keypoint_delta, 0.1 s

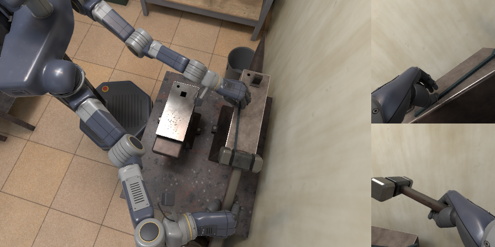R 129 602 3, 54 60 59, 84 -40 -36, 0, tips 10 54 118, 19 40 118, 6 42 78, -10 36 69, -23 36 63. L 217 783 344, 45 88 -14, -84 47 26, 6, tips 15 -36 124, 21 -57 126, 4 -57 125, -13 -58 122, -28 -60 110. Camera 1646, 0 95 32, 100 0 0

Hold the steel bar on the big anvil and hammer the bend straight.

R498496497495497507503494503t509523486i502489493m500500494r501501493l502502495 L499499501497502501505498498t500500500i500500500m500500500r500500500l500500500
